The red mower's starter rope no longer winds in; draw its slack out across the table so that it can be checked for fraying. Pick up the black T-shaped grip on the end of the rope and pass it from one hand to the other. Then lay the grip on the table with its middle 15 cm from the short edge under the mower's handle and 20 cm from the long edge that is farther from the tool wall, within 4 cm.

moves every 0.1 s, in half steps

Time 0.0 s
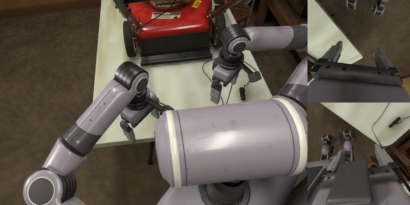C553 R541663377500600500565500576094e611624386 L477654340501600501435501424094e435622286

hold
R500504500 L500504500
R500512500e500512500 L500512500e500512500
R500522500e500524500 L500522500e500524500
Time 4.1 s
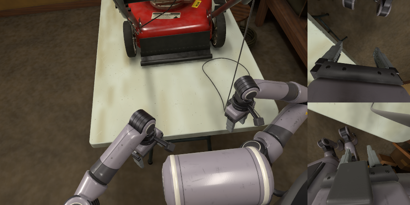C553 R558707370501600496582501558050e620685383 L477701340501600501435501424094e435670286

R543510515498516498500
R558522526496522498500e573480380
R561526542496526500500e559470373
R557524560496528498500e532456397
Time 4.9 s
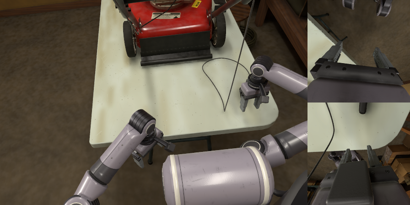C553 R578713397500599489598502519050e632669354 L477701340501600501435501424094e435670286

R508506604496532496500
R507506600496532496500
R506504582498528498500
R502504556498518500500
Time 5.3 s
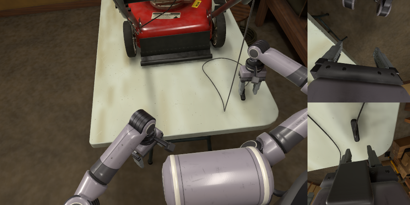C553 R580714417499599486600500497050e626668367 L477702340501600501435501424094e435670286

R498502532500510500500
R497502512
hold
hold
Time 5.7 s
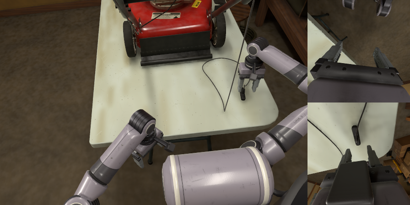C553 R580715419499599486600500494050e624669370 L477702340501600501435501424094e435670286

R498502504500500500503
R499508514
R500516526
R499528536500502500495
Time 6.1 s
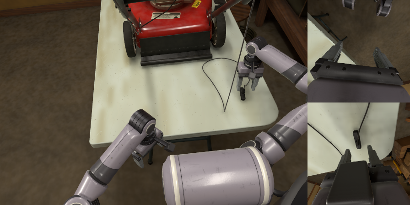C553 R580717423499599486600500494053e623670373 L477702340501600501435501424094e435670286

R499538538
R500544524
R499542508500500500505
R498532502
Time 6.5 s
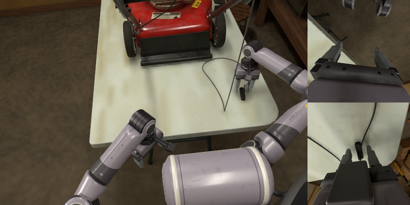C553 R580726428499599486600500493048e622673377 L477702340501600501435501424094e435670286

R500522502
R500512500
hold
hold
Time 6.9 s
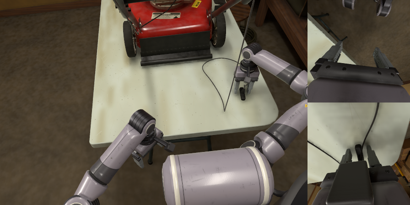C553 R580729428499599486600500493048e622674377 L477702340501600501435501424094e435670286

R500498500500502500460
R500498500500502500460
R500500500500500500460
hold
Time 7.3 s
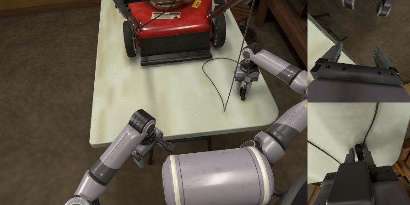C553 R580728428499599486600500493019e622674377 L477702340501600501435501424094e435670286

R500500500500500500470
R500500500
hold
hold
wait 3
